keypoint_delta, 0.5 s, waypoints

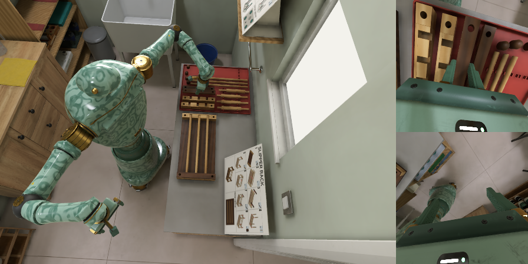R -321 987 78, 0 100 0, -51 0 -86, 110. L 38 1238 893, -24 97 1, 5 0 100, 29. Base. Camera 1297, 3 90 43, 100 -3 0

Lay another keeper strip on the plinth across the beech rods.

R500500500 L502464444496500472499500529 B500500500
